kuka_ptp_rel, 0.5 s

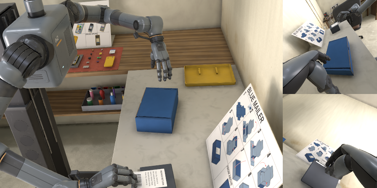R joints -39 35 4 100 -6 39 43, 406 -417 883, 79 27 -56, 55 9 83, 1, tips 17 37 124, 24 54 124, 6 55 125, -13 54 121. L joints 22 67 -29 125 83 -65 -15, 469 172 944, -11 2 -99, -42 90 6, 96, tips 17 13 122, 29 -106 123, 6 -107 124, -18 -107 121. Torso joints 688. Base. Camera 579 -1117 1686, -13 82 -55, 99 9 -10

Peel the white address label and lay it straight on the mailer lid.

R: GRIP(0.0)
R: SET_thumb({thumb_x 1.1, thumb_y 9.0, thumb_z -3.7})
R: SET_index({index_x -1.0, index_y -4.7, index_z -2.1})
R: SET_middle({middle_x 0.0, middle_y -2.7, middle_z -1.8})
R: SET_ring({ring_x 0.0, ring_y -1.0, ring_z -0.5})
